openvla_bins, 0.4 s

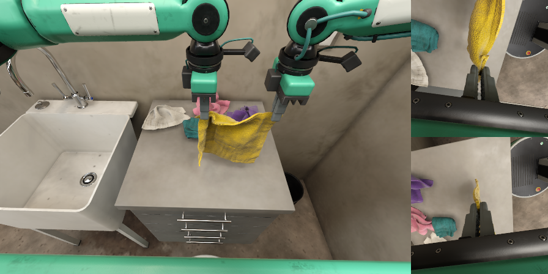R 174 -55 434, 1 66 75, -2 75 -66, 3. L -2 -60 433, -1 66 75, -3 75 -66, 6. Base. Camera 1456, 0 -66 -75

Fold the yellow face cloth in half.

128 128 128 128 128 128 0 128 128 128 128 128 128 10 128 128 128
